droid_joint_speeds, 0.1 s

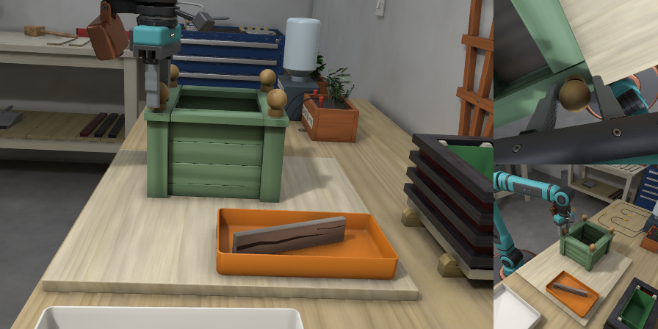R joints -14 -15 104 0 90 -151, 494 104 200, 1 0 -100, -27 -96 0, 44. Camera 542 -795 396, 12 94 -33, 99 -10 6

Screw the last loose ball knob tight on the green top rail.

[0.00, 0.00, 0.00, 0.00, 0.00, 0.00, 0.60]
